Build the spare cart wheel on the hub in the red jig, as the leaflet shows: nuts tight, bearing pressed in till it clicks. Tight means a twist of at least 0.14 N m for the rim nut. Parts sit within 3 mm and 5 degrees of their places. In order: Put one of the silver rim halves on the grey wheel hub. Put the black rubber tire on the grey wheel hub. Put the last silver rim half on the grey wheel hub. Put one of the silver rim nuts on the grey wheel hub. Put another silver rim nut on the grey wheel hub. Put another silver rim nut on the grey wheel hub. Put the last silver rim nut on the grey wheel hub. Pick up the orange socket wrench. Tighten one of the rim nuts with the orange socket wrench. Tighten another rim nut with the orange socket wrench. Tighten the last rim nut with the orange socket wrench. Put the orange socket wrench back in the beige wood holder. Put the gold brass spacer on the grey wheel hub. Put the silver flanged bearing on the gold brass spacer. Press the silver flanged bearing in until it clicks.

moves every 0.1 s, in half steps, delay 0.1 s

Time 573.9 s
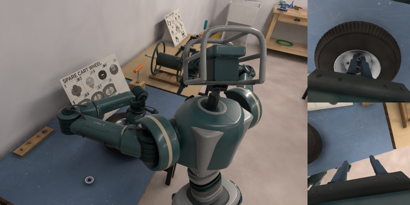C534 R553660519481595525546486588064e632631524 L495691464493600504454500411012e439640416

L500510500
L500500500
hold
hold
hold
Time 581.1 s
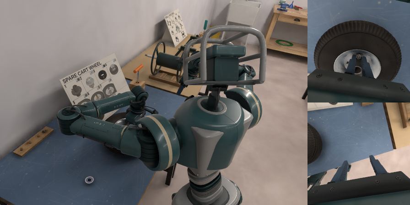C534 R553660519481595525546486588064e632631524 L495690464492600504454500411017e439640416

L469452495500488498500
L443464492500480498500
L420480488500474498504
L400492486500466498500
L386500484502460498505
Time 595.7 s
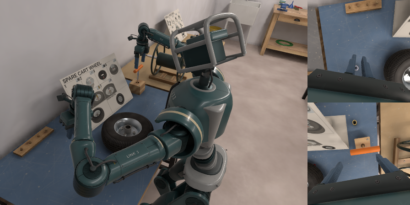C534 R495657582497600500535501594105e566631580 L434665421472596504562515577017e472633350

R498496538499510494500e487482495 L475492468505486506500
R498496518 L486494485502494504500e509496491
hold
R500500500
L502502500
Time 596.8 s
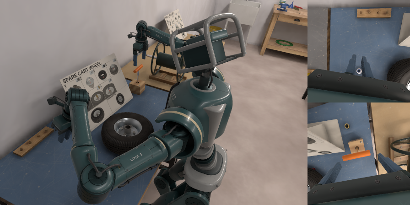C534 R494657589501600500541500591110e564627580 L430664415467594504554515583017e476633345

R495534490
R497544494
R500548496
R500544498
R500534500
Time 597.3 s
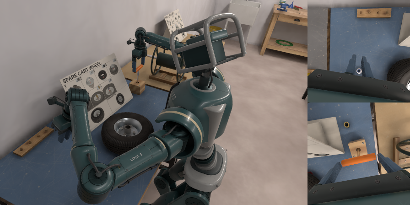C534 R493667587501600501541499591110e565631580 L430664415467594504554515583017e476633345

R500522500
R500514500
hold
hold
R500500500500500500460
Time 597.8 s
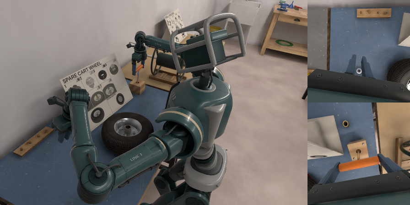C534 R493671587501600501541499591110e566633580 L429664415467594504554515583017e476633345

R500500500500500500460
R500500500500500500460
R500500500500500500490
R500500500500500500490
R500500500500500500490
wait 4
R500488500
R500476500
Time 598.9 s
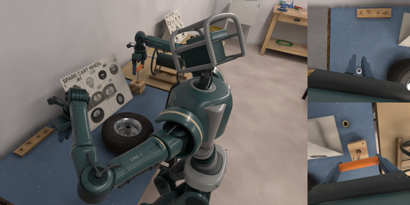C534 R493671587501600501541499591100e566633580 L430664415467594504554515583017e476633345

R500454498
R500438498
R500430500
R500434500e489470495
R500450500e491468495
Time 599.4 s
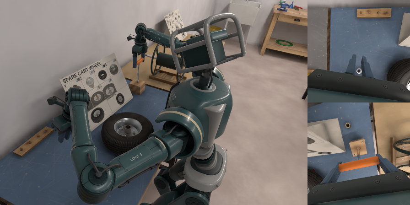C534 R494658587501600501540499591100e564629580 L429664415467594504554515583017e476633345

R500464500e496474496
R500482500
hold
hold
hold
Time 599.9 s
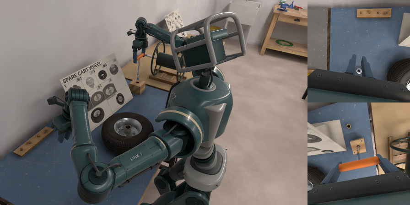C534 R494652587501600501540499591100e563624579 L429664415467594504554515583017e476632345

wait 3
R500494496500498500500
R499486490500492500500e500484496
R496480476500476500500e499474494
R496478460500458500500e499470494
R493480436500436500500e500480496
R491482416498418500500e495480494
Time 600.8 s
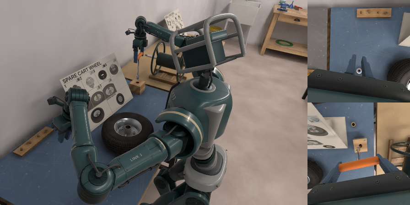C534 R493649583501600501525499597100e563620578 L429664415467594504554515583017e476633346

R490488405498406500500e485476491
R490492403500400500500e479480490
R490496401500398500500e473492491
R490498399498396498500e465494488
R490500399498398498500e460494486
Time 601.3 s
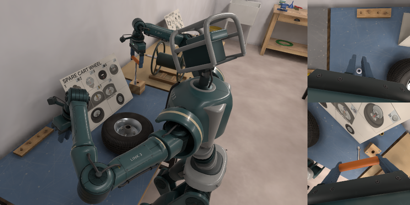C534 R490646559500600502445498583100e559615576 L430664415467594504554515583017e476632345

R488498399498398500500e462482482
R488498399498398500500e460476478
R490498401498398500500e453484475
R490498401500398500500e447492471
R490500401500398500500e442496468
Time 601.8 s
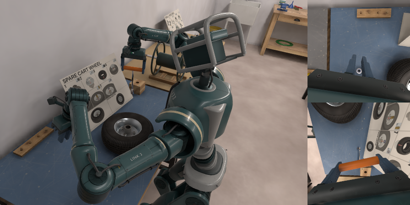C534 R487646533500600501400500505100e548611571 L429664415467594504554515583017e476632345

R490500399498398500500e440494462
R490500399498398500500
R490500401500400500500
R490498401500398500500e444484445
R488498399498398500500e448478441
